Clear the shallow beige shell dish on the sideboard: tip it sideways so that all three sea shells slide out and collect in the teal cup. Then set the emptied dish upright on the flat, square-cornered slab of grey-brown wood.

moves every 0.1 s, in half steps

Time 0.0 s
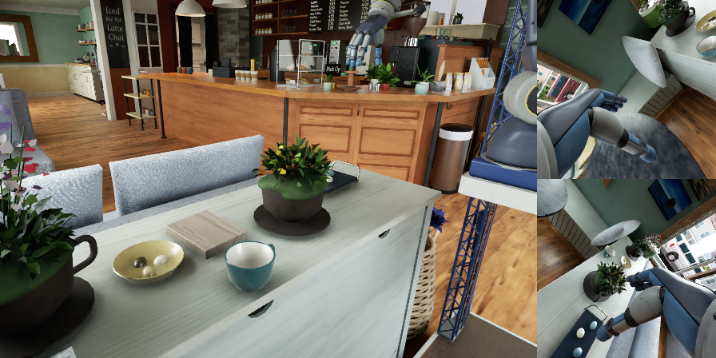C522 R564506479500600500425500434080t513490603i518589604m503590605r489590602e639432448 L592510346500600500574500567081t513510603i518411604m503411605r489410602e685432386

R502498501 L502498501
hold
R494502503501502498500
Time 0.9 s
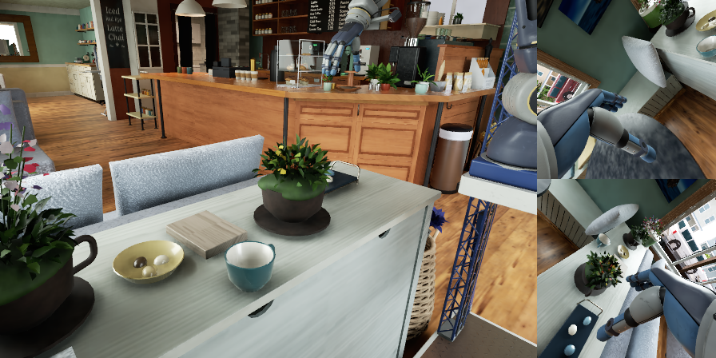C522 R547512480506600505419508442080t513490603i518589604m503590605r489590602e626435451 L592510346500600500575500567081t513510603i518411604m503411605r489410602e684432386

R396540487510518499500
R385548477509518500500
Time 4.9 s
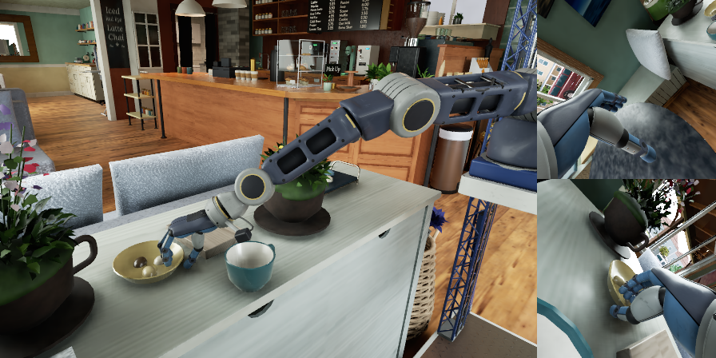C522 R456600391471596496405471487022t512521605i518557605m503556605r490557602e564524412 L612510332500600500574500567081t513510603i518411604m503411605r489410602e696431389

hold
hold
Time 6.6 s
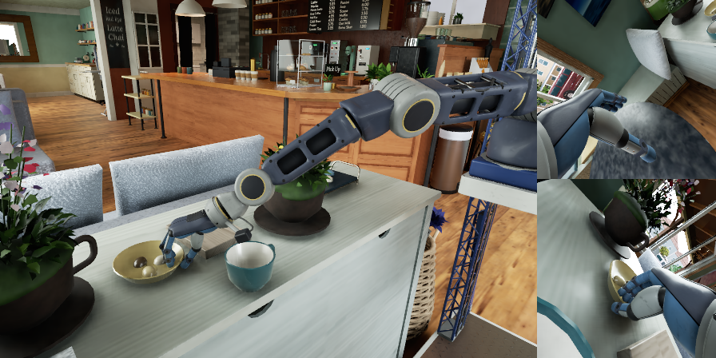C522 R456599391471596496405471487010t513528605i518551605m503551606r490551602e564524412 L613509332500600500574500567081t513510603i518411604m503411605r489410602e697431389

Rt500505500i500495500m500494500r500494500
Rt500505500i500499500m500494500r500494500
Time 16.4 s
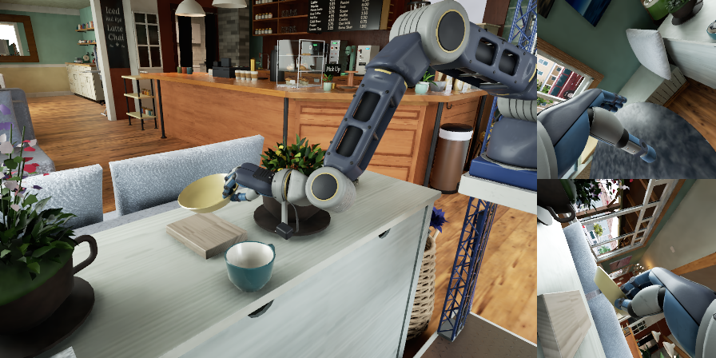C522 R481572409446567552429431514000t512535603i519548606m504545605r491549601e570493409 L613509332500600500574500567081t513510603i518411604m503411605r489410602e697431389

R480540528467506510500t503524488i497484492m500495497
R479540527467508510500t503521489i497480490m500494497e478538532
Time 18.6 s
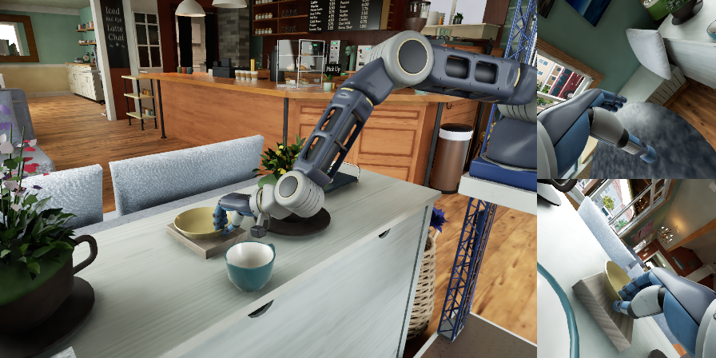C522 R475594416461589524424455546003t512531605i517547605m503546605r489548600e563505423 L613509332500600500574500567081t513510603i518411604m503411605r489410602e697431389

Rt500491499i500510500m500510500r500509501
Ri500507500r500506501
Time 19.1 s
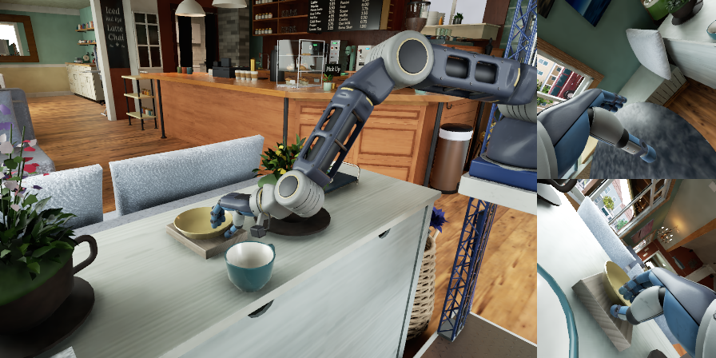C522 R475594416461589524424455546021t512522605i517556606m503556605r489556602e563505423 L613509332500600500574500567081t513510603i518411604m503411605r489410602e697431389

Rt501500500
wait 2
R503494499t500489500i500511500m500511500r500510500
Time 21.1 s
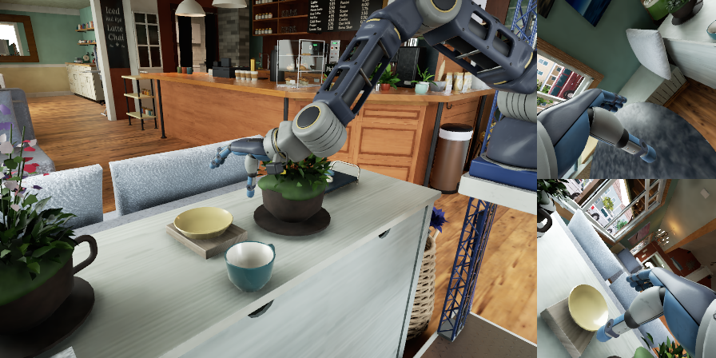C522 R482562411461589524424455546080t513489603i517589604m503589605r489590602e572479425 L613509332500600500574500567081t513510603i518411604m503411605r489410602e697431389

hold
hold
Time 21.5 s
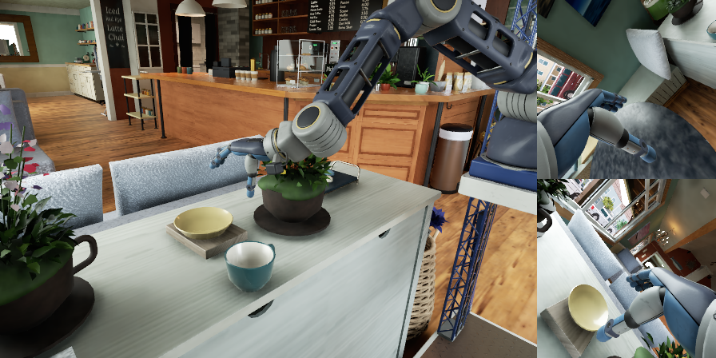C522 R482562411461589524424455546080t513489603i517589604m503589605r489590602e572479425 L613509332500600500574500567081t513510603i518411604m503411605r489410602e697431389

hold
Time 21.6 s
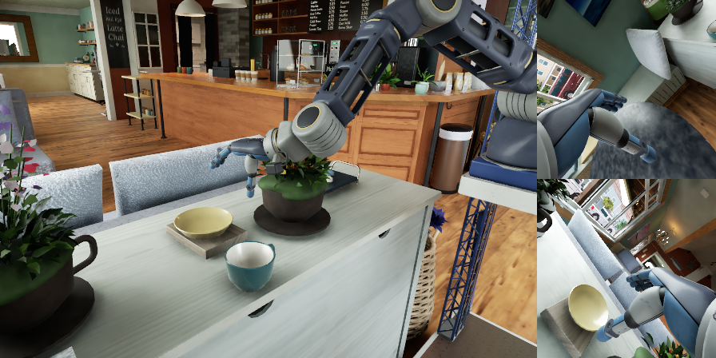C522 R482562411461589524424455546080t513489603i517589604m503589605r489590602e572479425 L613509332500600500574500567081t513510603i518411604m503411605r489410602e697431389

hold
hold
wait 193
done
